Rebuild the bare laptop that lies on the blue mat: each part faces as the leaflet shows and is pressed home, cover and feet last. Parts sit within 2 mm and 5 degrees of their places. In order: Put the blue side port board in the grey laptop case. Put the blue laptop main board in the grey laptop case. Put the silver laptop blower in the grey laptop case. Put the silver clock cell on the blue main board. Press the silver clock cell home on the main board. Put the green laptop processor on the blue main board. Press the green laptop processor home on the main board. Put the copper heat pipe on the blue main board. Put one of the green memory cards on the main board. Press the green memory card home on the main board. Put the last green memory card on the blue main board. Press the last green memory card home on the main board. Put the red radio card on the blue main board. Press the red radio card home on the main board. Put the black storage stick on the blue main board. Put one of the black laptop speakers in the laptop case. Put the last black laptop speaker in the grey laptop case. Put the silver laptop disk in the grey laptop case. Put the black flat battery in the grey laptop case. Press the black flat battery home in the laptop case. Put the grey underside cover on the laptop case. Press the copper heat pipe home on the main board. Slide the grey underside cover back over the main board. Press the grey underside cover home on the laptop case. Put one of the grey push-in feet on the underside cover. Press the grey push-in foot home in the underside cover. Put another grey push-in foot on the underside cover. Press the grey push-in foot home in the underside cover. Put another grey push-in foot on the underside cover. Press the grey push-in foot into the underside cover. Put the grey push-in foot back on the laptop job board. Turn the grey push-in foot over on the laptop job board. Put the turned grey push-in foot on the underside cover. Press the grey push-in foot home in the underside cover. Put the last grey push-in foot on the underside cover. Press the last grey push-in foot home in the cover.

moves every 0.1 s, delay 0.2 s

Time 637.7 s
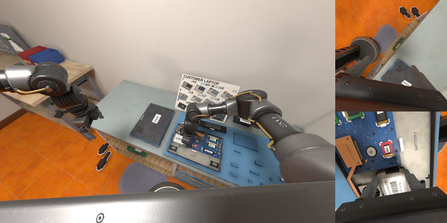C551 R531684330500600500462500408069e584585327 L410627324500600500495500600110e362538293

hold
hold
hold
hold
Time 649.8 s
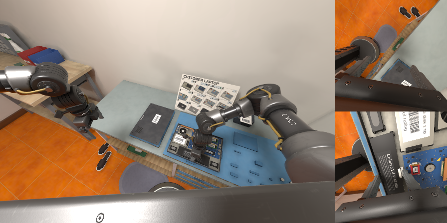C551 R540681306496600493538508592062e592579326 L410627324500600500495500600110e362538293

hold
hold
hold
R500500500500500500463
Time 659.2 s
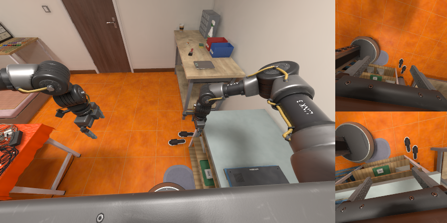C551 R547665346501600500495500600110e595559331 L413627324500600500495500600110e368537294

R503503503 L503502504 B500500469
B500500463
B500500458
R502500498500501500500 L502499498 B500500451
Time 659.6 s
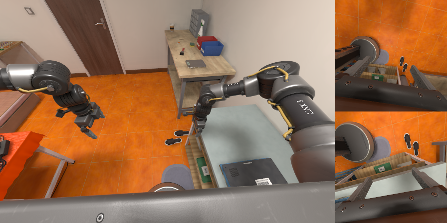C551 R548665345500600500495500600110e594559331 L413627324500600500495500600110e367537292

B500500446
B500500441
R501502501 L502501502 B500500437
B500500431
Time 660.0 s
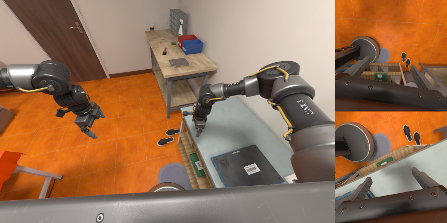C551 R548665346501600500495500600110e593559333 L413627325500600500495500600110e366537293

B500500428
L502500499 B500500423
B500500421
B500500417
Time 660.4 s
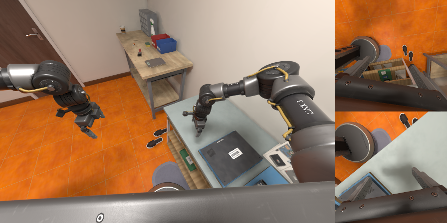C551 R547665346501600500496500600110e591559334 L413627325500600500495500600110e364537292

R497503504 B500500417
R497502503500500500500 B500500415
B500500414
B500500413
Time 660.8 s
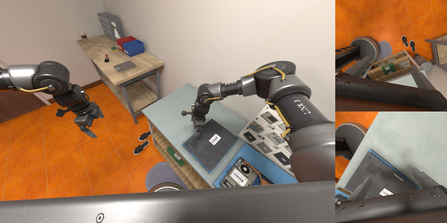C551 R545665347500600500495500600110e587560335 L410627326500600500495500600110e361538292

B500500413
B500500413
L503500501 B500500413
B500500415
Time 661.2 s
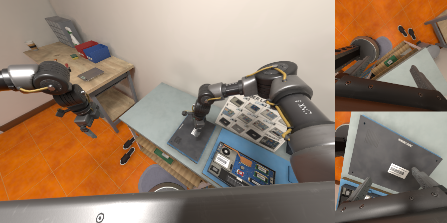C551 R546665347500600500495500600110e588560335 L411627326500600500495500600110e362538291

B500500419
B500500422
B500500423
R500502501 B500500425
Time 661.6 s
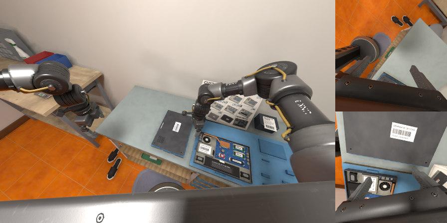C551 R545665347500600500495500600110e588560335 L411627326500600500495500600110e362538292

B500500430
B500500433
B501499437
L498502501 B501499443
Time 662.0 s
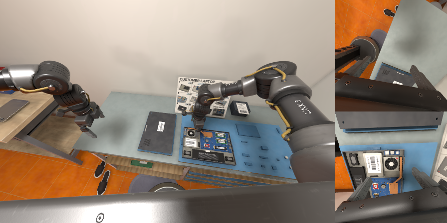C551 R545665347500600500495500600110e588560335 L410627327500600500495500600110e362538293

B500499451
B499499456
R499501501 B499499463
B500499469
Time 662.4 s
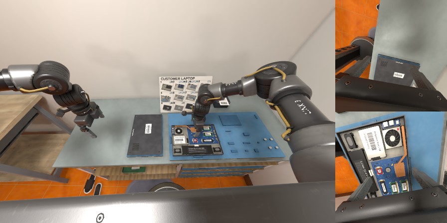C551 R545666347500600500495500600110e589560334 L410627326500600500495500600110e363538294

B500499476
L497500497 B500499481
L495501497 B499499488
R495499499 L494502498
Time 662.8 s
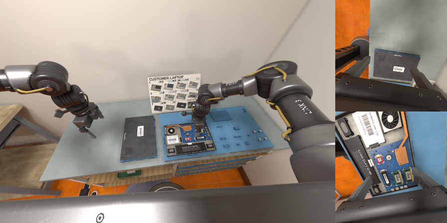C551 R544666345500600500495500600110e588559330 L409627324499600500495500600110e361537292

hold
hold
L499501501
hold
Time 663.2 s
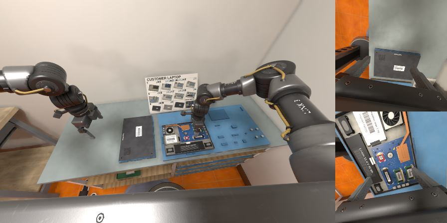C551 R543665346500600500495500600110e588559331 L409627324500600500495500600110e361538293

R502500499
hold
hold
hold
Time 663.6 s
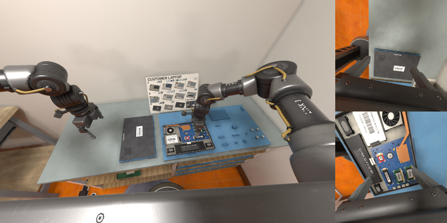C551 R544665345500600500495500600110e591559331 L410627324500600500495500600110e363537293

hold
hold
R495505499 L497506500 B500500500
R492511499 L499513500500499499500e504501505
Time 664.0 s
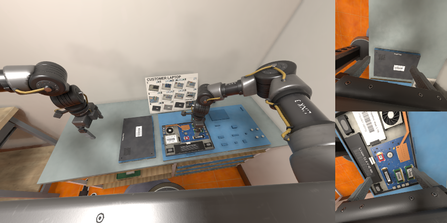C551 R543665345500600500495500600110e589559330 L409626324500600500495500600110e361537292

R488518498500499501500 L501523501500499498500
R483520498500499502500 L503531502500499497500
R476517496500498502500 L505538502501498497500
R469508496500498503500 L506540502501497496500
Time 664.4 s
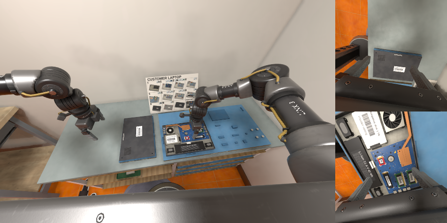C551 R541670345499600500495500600110e587562331 L410633325501600500494500600110e362539294

R462502494500498503500 L505540501501497496500
R456500493500498503500 L504540501501497495500
R449500492499498503500 L504540501501498495500e503525503
R443500491499498503500 L504540502501497495500e504524503
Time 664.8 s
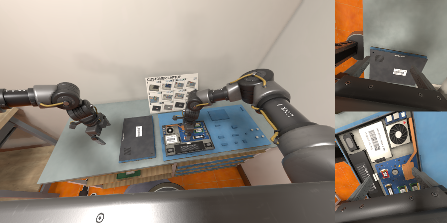C551 R528673343495600500492500600110e579567332 L412648325506600501490500600110e362549295

R441500491500498503500 L504541502501498496500e506526504
R442500491500498503500 L504543502500498497500e507528504
R447500492500498503500 L504541501500499498500e508525505
R453500493500498503500 L504535501
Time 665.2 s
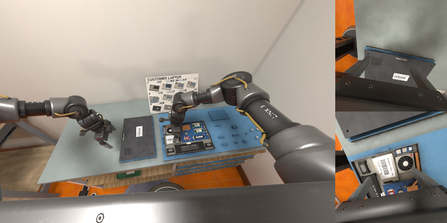C551 R506674339491600499489500599110e564570333 L415665326512599502487500599110e364560296

R461502494500499503500 L503526500501499499500
R466504494500499503500 L502519500
R473507495 L500512500
R477510496 L500509500
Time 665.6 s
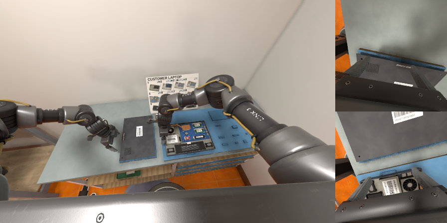C551 R489674337488599498487500599110e550572331 L417678326514599502486500599110e368569298

R485511498 L499506500
R491512499
R496512500
R499510500
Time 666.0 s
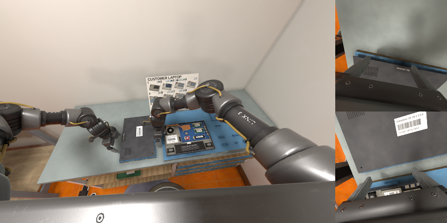C551 R481678335487599498487500599110e542576329 L417681326514599502486500599110e369572298

hold
R500502500
hold
hold
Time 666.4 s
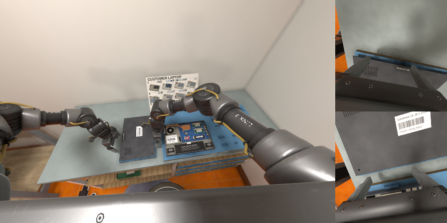C551 R480681335487599498487500599110e539579327 L417681326514599502486500599110e368572298

hold
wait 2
R500503500 L500503500
R500507500 L500507499
R499511499500499500500 L500510499
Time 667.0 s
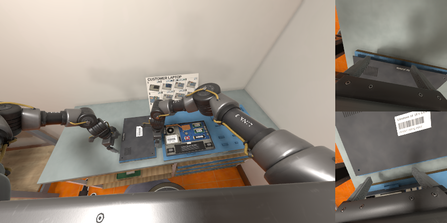C551 R480681335487599498487500599110e540579327 L417681326514599502486500599110e368572298

R499511499 L500511498
R499511499 L500511498
R499509499 L499509498
R499507500 L500506499
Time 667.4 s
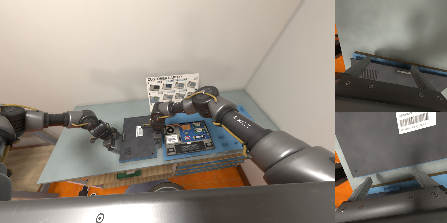C551 R480685335487599498486500599110e539581326 L417685326514599502486500599110e369574298

L500504500
R498502500 L502502501
R496501499 L503501501
R495500499 L505500501
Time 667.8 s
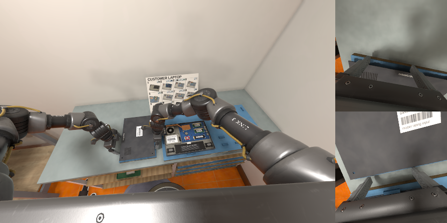C551 R480688335487599498486500599110e538583325 L417688325514599502486500599110e370576298

R496500499 L504500500
R495500499 L505500501
R493499499 L506499501
R493498499 L506498501
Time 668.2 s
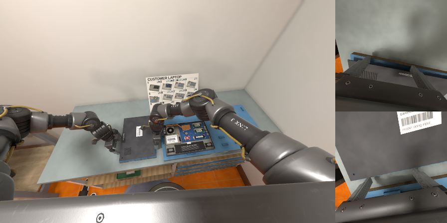C551 R479688335487599498486500599110e537583325 L418688325513599502485500599110e371577299

R493496499500500502500 L506496501
R494491497 L506491501500501499500
R495486494500502502500 L507487500500502498500
R496482492500503502500 L508482501500504498500
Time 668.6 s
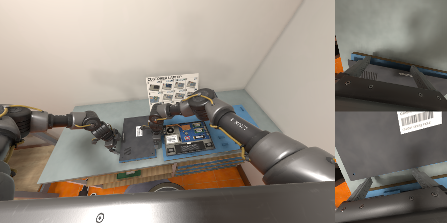C551 R479687335488599498486500599110e536583324 L418687325512599502485500599110e371576299

R497480490500505502500 L508480501500505498500e499484504
R497480488500506503500 L509480503500507498500e501486505
R498482487500508502500 L510483505500509498500e502488505
R499486485500510502500 L511487507500511498500e505491507
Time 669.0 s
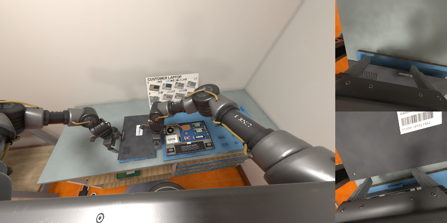C551 R480681332488599499491500600110e539580327 L418680325512599501490500600110e370572300

R499490484500512502500 L512491509500512498500
R499494483500513503500 L513495511500514498500
R499496482500515503500 L515497514500516498500
R499498483500516503500 L517499516500517498500
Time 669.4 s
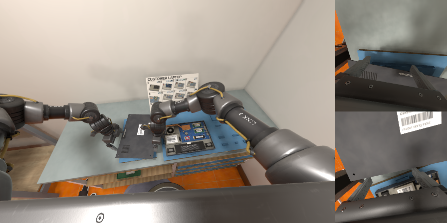C551 R482676326488599501506500600110e543578328 L420676328512599499505500600110e372568302

R498499484500517502500 L518499518499517498500
R497499487500517502500 L519499520499518497500
R496499488501517502500 L520500521500518497500
R496498490501517502500 L522500521500518498500
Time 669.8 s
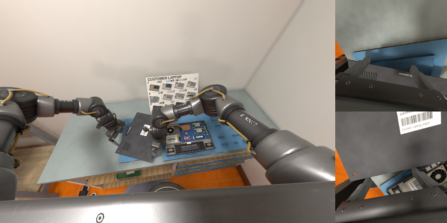C551 R484676319488599503528500596110e545581328 L424676335511599496527501596110e378567308

R495498491501517502500 L522500520500517498500
R494498492501517502500 L523500520500518498500
R493499493501517502500 L524500520499518498500
R493498495501516502500 L525500519499517498500
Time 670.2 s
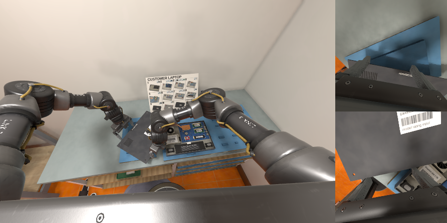C551 R484676314490599507550499586110e545584327 L431675344510599494550500587110e388567315

R493498497501515502500 L524501517499516498500
R493498498501514502500 L523501515499514498500
R493499499501512502500 L521501512499513498500
R493499500501510501500e494497500 L519501509500511498500e522506506
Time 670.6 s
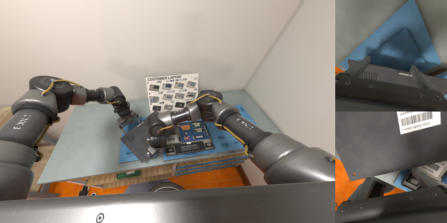C551 R483676311491599509569500572110e542586325 L438675353508599491568501573110e401567321

R493499501501509501500e493493501 L516501507500509498500
R493499502501507501500e494491502 L514501505499507498500
R493499502501505502500e497493502 L511501503499506498500
R494499503501503502500 L509501501499504498500
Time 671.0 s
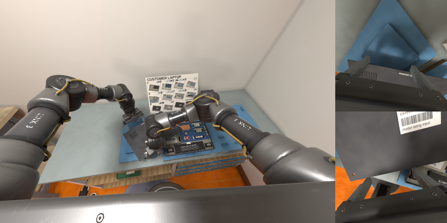C551 R482676310493599510579500561110e539586325 L443675358507599490578501562110e410568323

R495498503501502501500 L507501499499502498500
R496498503 L506501498
hold
L504501496499500499500
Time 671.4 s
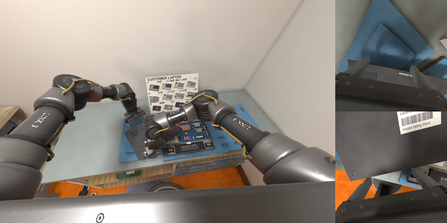C551 R482676310493599510582500557110e538585325 L446675360507599489581501558110e415568324

hold
hold
hold
B500500498
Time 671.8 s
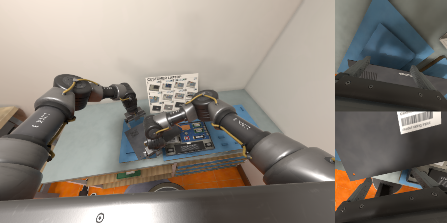C551 R482676310493599510582500557110e537585325 L446675360506599490582501558110e415568325

B500500495
B500500492
B500500490
B500500488
B500500486
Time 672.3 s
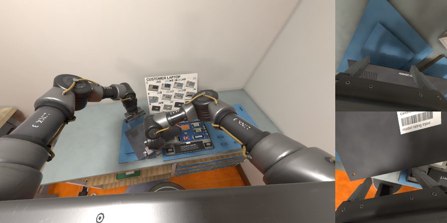C551 R482676310493599510582500557110e538585325 L446675360506599490582501558110e415568325

B500500485
B500500484
B500500483
B500500483
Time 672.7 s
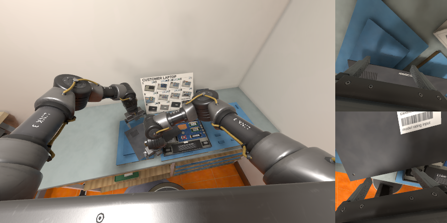C551 R482676310493599510582500557110e538585325 L446675360506599490582501558110e415568325

B500500483
B500500483
B500500483
B500500484
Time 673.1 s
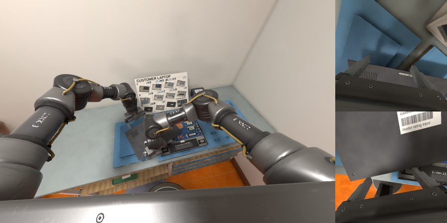C551 R482676310493599510582500557110e537585325 L446675360506599490582501558110e415568325

B500500486
B500500488
B500500490
B500500492
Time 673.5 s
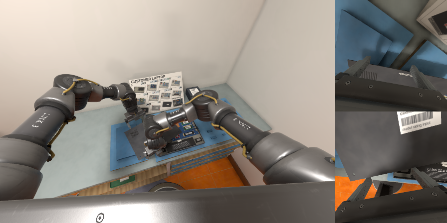C551 R482676310493599510582500557110e538585325 L446675360506599490582501558110e415568325

B500500494
B500500496
hold
B500500498
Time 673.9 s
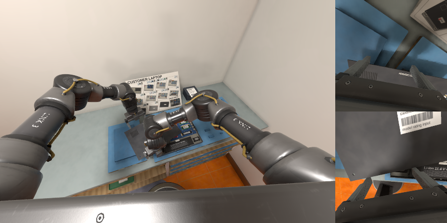C551 R482676310493599510582500557110e537585325 L446675360506599490582501558110e415568325

B500500497
B500500494
B500500491
B500500488
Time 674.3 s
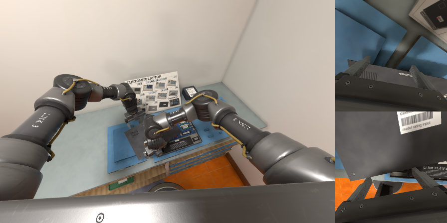C551 R482676310493599510582500557110e538585325 L446675360506599490582501558110e415568325

B500500487
B500500485
B500500484
B500500483
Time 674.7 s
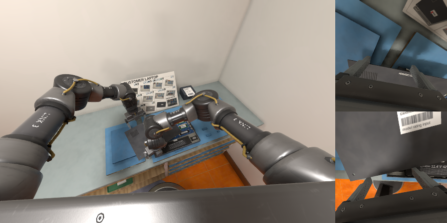C551 R482676310493599510582500557110e538585325 L446675360506599490582501558110e416568325

B500500483
B500500483
B500500483
B500500483
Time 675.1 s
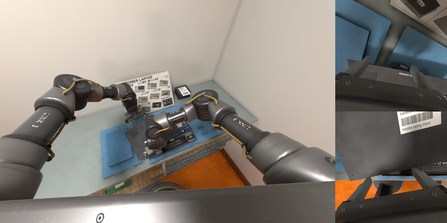C551 R482676310493599510582500557110e537585325 L446675360506599490582501558110e415568325

B500500484
B500500486
B500500488
B500500489
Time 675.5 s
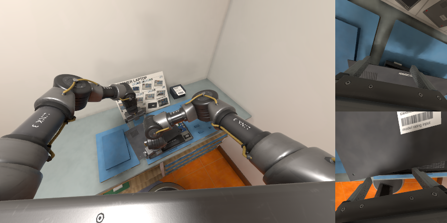C551 R482676310493599510582500557110e538585325 L446675360506599490582501558110e415568325

B500500491
B500500493
hold
B500500498
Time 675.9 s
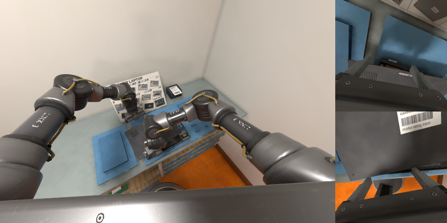C551 R482676310493599510582500557110e537585325 L446675360506599490582501558110e415568325

B500500498
B500500496
B500500493
B500500490
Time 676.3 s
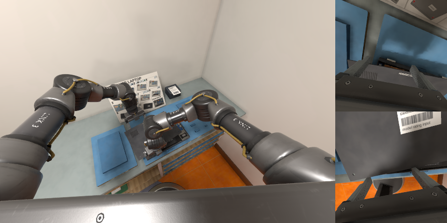C551 R482676310493599510582500557110e537585325 L446675360506599490582501558110e415568325

B500500487
R497499504502499502500 B500500485
B500500484
B500500483
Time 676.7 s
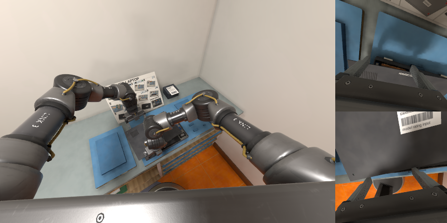C551 R482676310493599510582500557110e538585325 L446675360506599490582501558110e416568325

B500500483
L503502496 B500500484
B500500485
B500500486
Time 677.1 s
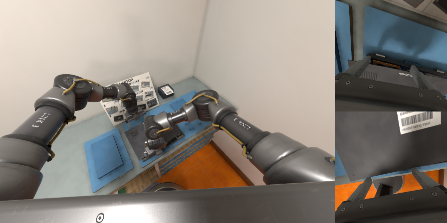C551 R482676310493599510582500557110e538585325 L446675360506599490581501558110e415568325

L503501496 B500500489
B500500492
B500500495
hold
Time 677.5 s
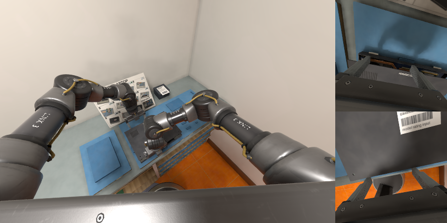C551 R482676310493599510582500557110e538585325 L446675360506599490581501558110e415568325

hold
hold
hold
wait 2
L503501496
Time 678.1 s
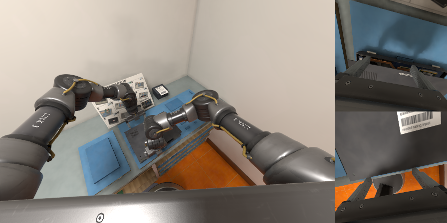C551 R482676310493599510582500557110e538585325 L446675360506599490581501558110e415568325

R495500502 L503502496
R495502502 L503504495
R495504502 L503507495
R495506503 L503509496499500498500
R495507503 L503510496
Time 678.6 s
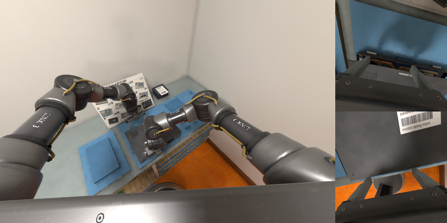C551 R482677310493599510582500557110e538585325 L446676360506599490581501558110e415568325

R495507503 L503509496
R495506502 L503508496
R495504503 L504506496
R496502503 L504504496
